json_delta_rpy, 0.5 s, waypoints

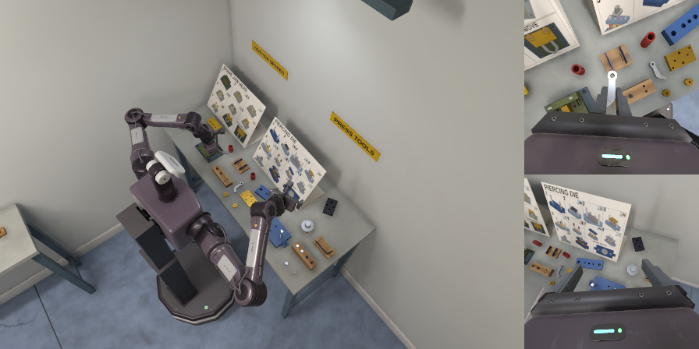R 436 -306 1210, 65 20 -73, 29 -96 0, 110. L 467 203 992, 31 -25 -92, -61 -79 1, 14. Base. Camera -171 -737 2591, 37 36 -85, 71 -70 1

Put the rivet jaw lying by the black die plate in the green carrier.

{"right": {"position": {"x": 2.6, "y": -6.6, "z": -2.9}, "rotation": {"roll": 0.4, "pitch": 0.1, "yaw": 0.0}}, "left": {"position": {"x": 2.2, "y": -5.7, "z": -0.7}, "rotation": {"roll": 0.5, "pitch": 0.0, "yaw": 0.0}, "grip": 0.00}, "base": {"forward": -7.3, "left": 13.2, "turn_left": 1.8}}
